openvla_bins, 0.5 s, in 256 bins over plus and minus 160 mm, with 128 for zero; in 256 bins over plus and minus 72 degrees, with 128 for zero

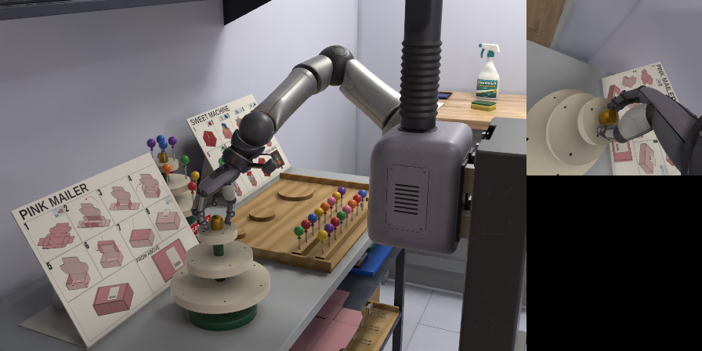R -93 92 1192, 4 94 33, -95 14 -29, 32, tips 13 17 104, 20 62 105, 6 62 105, -8 34 55. Base. Camera 676, -3 -95 -32

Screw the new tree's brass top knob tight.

128 128 128 127 95 117 101 128 128 128 128 128 128 128 128 128 128 128 128 128 128 128
